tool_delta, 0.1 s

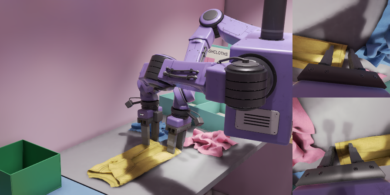R 117 604 1390, -10 100 1, -60 -5 -80, 46. L 28 604 1458, 4 99 -9, 60 5 80, 47. Base. Camera 625, 1 29 96, 100 -2 0

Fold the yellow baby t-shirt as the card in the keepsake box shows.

R500500502 L500500502 B500500500
